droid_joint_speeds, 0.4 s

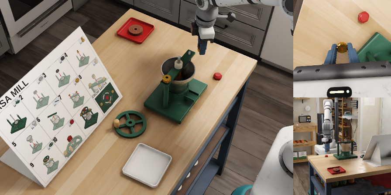R joints 23 24 103 0 53 -60, 535 -200 91, 0 0 -100, -60 80 0, 26. Torso joints 442. Base. Camera 142 834 1116, 33 -55 -77, -86 -52 0

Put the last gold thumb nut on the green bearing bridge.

[-0.08, -0.23, -0.17, 0.00, 0.40, -1.79, 0.87, 0.000, 0.000, 0.000, 0.000]
